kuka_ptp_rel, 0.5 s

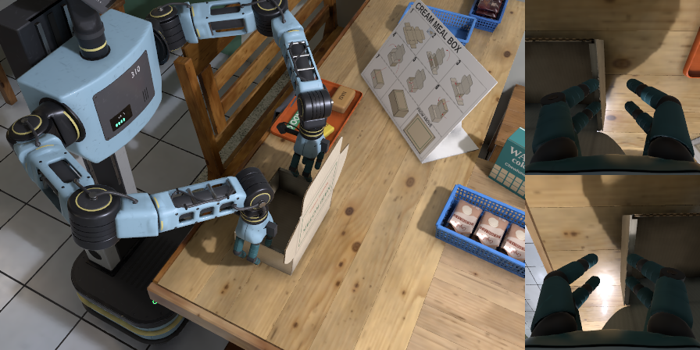R joints 97 28 -104 83 98 -79 -36, 522 -108 93, 1 2 -100, 0 100 2, 37, tips 19 -27 131, 19 27 130, -19 27 130, -19 -27 131. L joints 102 37 -111 87 101 -76 -43, 522 172 91, 1 -2 -100, 0 100 -2, 36, tips 19 26 131, 19 -26 130, -19 -25 130, -19 27 131. Torso joints 606. Base. Camera 850 -695 1139, -30 57 -76, 88 48 1

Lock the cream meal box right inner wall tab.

R: PTP_REL {A1 1.46, A2 0.64, A3 0.86, A4 0.94, A5 0.84, A6 -1.57, A7 0.24}
R: GRIP(37.7)
R: SET_index({index_x 0.0, index_y 0.6, index_z 1.2})
R: SET_middle({middle_x 0.0, middle_y -0.4, middle_z 1.0})
L: PTP_REL {A1 1.69, A2 0.52, A3 0.73, A4 0.76, A5 0.88, A6 -1.77, A7 0.14}
L: GRIP(66.9)
L: SET_thumb({thumb_x 0.0, thumb_y 12.9, thumb_z 0.0})
L: SET_index({index_x 0.0, index_y -19.4, index_z 1.1})
L: SET_middle({middle_x 0.0, middle_y -19.5, middle_z 0.1})
L: SET_ring({ring_x 0.0, ring_y 12.9, ring_z 0.2})
